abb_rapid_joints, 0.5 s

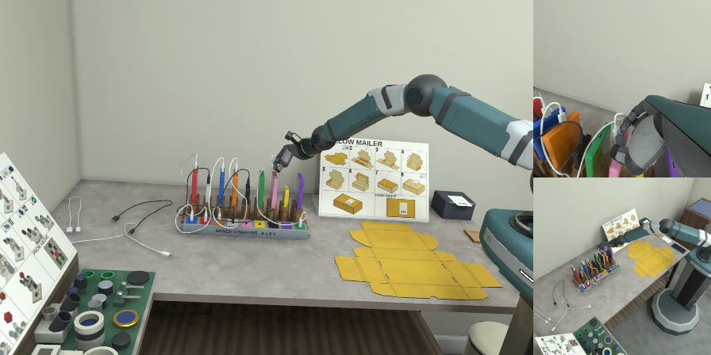R joints 56 68 61 1 46, 541 -643 192, 56 -5 -83, -2 -100 4, 1, tips 18 36 107, 18 58 109, 7 45 62. Torso joints 767. Base. Camera 695 742 707, -9 -93 -37, -99 6 10
MoveAbsJ [55.7,67.8,60.6,0.9,46.5], vmax, fine, tool0;
g_MoveTo 0.7;
Set_thumb [17.8,36.1,107.0];
Set_index [18.2,58.3,108.5];
Set_middle [6.7,45.3,62.4];
Set_torso [767.3];
Set_base [0.0,0.0,0.0];

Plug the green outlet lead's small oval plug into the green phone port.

MoveAbsJ [57.2,68.9,63.8,-3.2,46.3], vmax, fine, tool0;
g_MoveTo 0.0;
Set_thumb [19.0,50.1,98.9];
Set_index [21.2,45.3,100.6];
Set_middle [6.7,45.5,61.8];
Set_base [0.1,0.0,0.0];
